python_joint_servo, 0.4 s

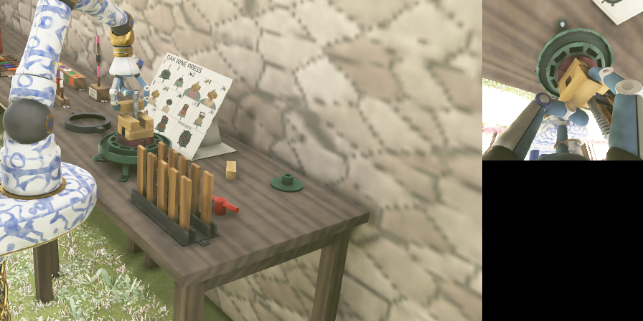R joints -49 31 -15 85 1 69 125, 457 284 189, 0 -14 -99, 1 -99 14, 75, tips 0 28 102, 48 25 146, -48 26 146. Torso joints 537. Base. Camera -350 -1331 764, 58 72 -39, 80 -60 8
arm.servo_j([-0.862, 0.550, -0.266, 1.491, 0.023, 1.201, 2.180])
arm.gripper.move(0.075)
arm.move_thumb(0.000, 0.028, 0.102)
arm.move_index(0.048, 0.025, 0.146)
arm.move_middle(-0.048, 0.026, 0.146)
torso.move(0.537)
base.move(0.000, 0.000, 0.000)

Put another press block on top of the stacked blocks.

arm.servo_j([-0.857, 0.538, -0.271, 1.547, 0.011, 1.148, 2.165])
arm.gripper.move(0.060)
arm.move_index(0.025, 0.023, 0.144)
arm.move_middle(-0.025, 0.023, 0.144)
